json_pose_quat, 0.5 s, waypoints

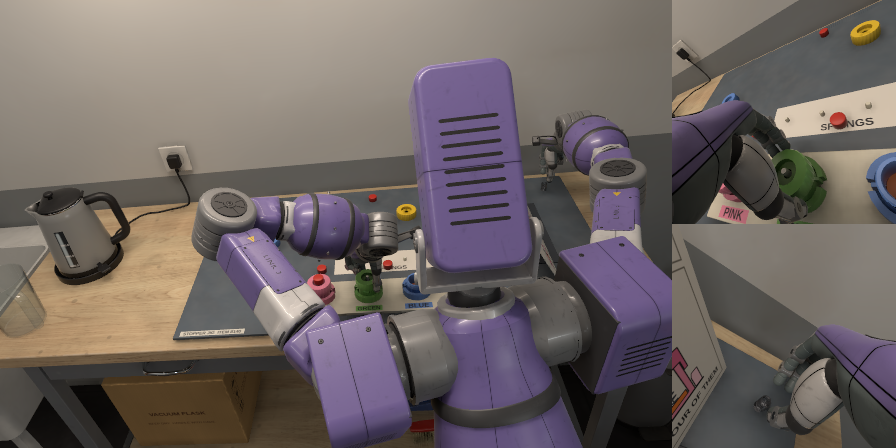R 691 -502 68, 0 0 -100, 94 -35 0, 24, tips 15 27 124, 24 66 126, 6 66 125, -10 40 66. L 461 74 72, -1 -1 -100, -96 -28 1, 57, tips 15 -10 125, 24 -83 126, 7 -83 125, -10 -40 66. Base. Camera -369 233 855, 80 -10 -59, -22 -97 -12
{"right": {"position": [0.691, -0.502, 0.068], "rotation": [0.000, -0.820, -0.572, -0.002], "gripper": 0.024, "thumb": [0.015, 0.027, 0.124], "index": [0.024, 0.066, 0.126], "middle": [0.006, 0.066, 0.125], "ring": [-0.010, 0.040, 0.066]}, "left": {"position": [0.461, 0.074, 0.072], "rotation": [0.007, 0.800, -0.601, 0.001], "gripper": 0.057, "thumb": [0.015, -0.010, 0.125], "index": [0.024, -0.083, 0.126], "middle": [0.007, -0.083, 0.125], "ring": [-0.010, -0.040, 0.066]}, "base": [0.000, 0.000, 0.000]}

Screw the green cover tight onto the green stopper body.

{"right": {"gripper": 0.025, "middle": [0.006, 0.067, 0.125], "ring": [-0.010, 0.040, 0.065]}, "left": {"position": [0.461, 0.074, 0.071], "rotation": [0.002, 0.996, -0.090, 0.003], "index": [0.023, -0.083, 0.126], "ring": [-0.010, -0.040, 0.065]}}
